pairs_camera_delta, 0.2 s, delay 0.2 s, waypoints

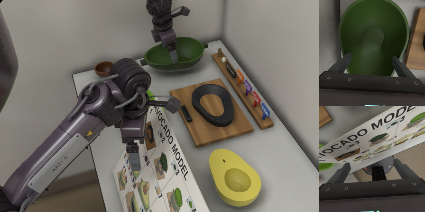R -49 92 910, 4 70 71, -5 71 -70, 110. L 38 -195 1407, 19 64 74, 32 67 -67, 103. Base. Camera 955, -5 -70 -71

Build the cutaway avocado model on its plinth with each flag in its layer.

R: position x=+0 y=+0 z=+0 rotation rx=+0.1 ry=+0.1 rz=-0.1 | L: position x=+69 y=-6 z=-45 rotation rx=+9.9 ry=-1.8 rz=-21.0 grip=+7 | base forward=+0 left=+0 turn_left=+0.0
